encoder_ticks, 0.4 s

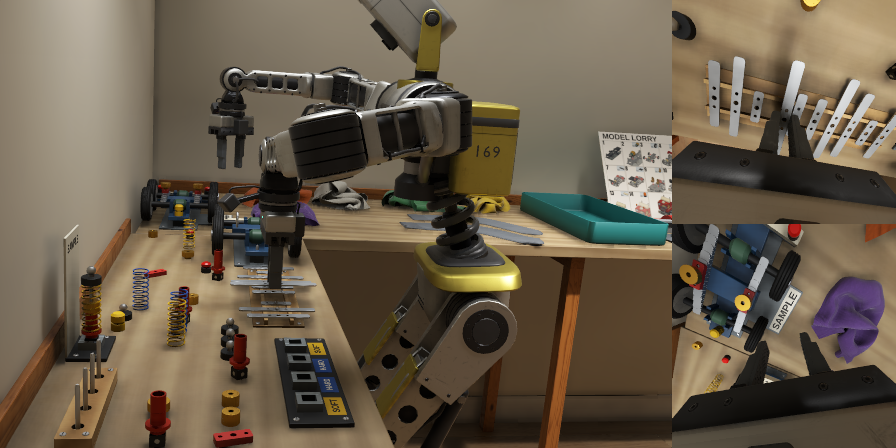R joints 112 74 -111 88 -84 90 -124, 430 -459 151, 0 0 -100, -68 -73 0, 44. L joints 84 54 -101 134 -104 81 -92, 299 173 43, 0 0 -100, 12 -99 0, 13. Torso joints 370. Base. Camera 291 1311 384, -8 -98 -21, -100 6 7
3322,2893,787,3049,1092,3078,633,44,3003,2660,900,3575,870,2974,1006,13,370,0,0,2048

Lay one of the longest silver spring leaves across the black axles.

3321,2893,786,3049,1092,3075,633,44,3035,2439,961,3469,953,3023,1344,0,371,0,0,2048
